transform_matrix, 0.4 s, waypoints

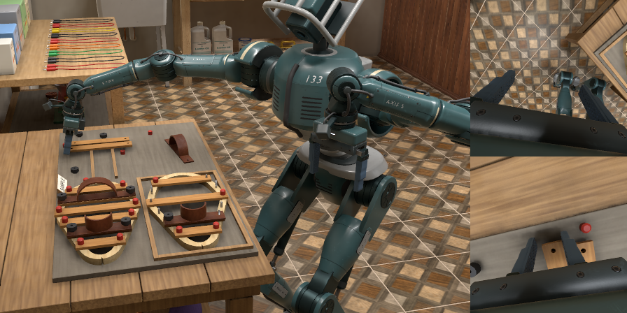R 465 -709 37, 21 -12 -97, -51 -86 0, 42. L 380 342 274, 0 0 -100, 0 -100 0, 110. Base. Camera 1371 1055 855, -63 -66 -41, -72 69 0
right matrix: 0.832 -0.512 0.212 0.465 -0.497 -0.859 -0.121 -0.709 0.245 -0.005 -0.970 0.037; gripper: 0.042
left matrix: 1.000 0.000 0.003 0.380 0.000 -1.000 -0.003 0.342 0.003 0.003 -1.000 0.274; gripper: 0.110
base: 0.000 0.000 0.000

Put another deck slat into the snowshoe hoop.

right matrix: 0.832 -0.512 0.212 0.471 -0.498 -0.859 -0.121 -0.700 0.244 -0.005 -0.970 0.038
